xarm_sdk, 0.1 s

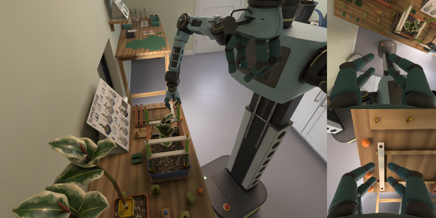R 251 -410 83, 0 0 -100, 94 -35 0, 26, tips 19 -21 131, 19 21 131, -19 21 131, -19 -21 131. L 344 137 624, 0 0 -100, 0 -100 0, 30, tips 19 23 131, 19 -23 131, -19 -23 131, -19 23 131. Base. Camera 676 389 834, -31 -69 -65, -89 45 -6
right.set_servo_cartesian([251.3, -410.4, 83.2, 179.9, -0.1, 69.4])
right.set_gripper_position(198)
right.move_thumb(18.7, -21.4, 131.4)
right.move_index(18.6, 20.8, 130.8)
right.move_middle(-18.6, 20.7, 131.0)
right.move_ring(-18.6, -20.6, 130.9)
left.set_servo_cartesian([343.8, 137.2, 624.4, -179.9, 0.1, 0.0])
left.set_gripper_position(228)
left.move_thumb(18.6, 23.1, 131.0)
left.move_index(18.6, -23.1, 131.4)
left.move_middle(-18.6, -23.1, 131.4)
left.move_ring(-18.6, 23.1, 131.4)
base.move(0.0, 0.0, 0.0)

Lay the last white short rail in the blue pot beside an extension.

right.set_servo_cartesian([251.1, -409.1, 69.5, 180.0, -0.1, 69.9])
right.set_gripper_position(197)
right.move_index(18.6, 20.2, 130.6)
right.move_middle(-18.6, 20.2, 131.0)
right.move_ring(-18.6, -20.3, 130.8)
left.set_servo_cartesian([343.7, 137.1, 624.4, -179.9, 0.1, 0.0])
left.set_gripper_position(227)
left.move_thumb(18.6, 23.1, 130.3)
left.move_index(18.6, -22.8, 131.5)
left.move_middle(-18.6, -22.9, 131.5)
left.move_ring(-18.6, 22.9, 131.5)
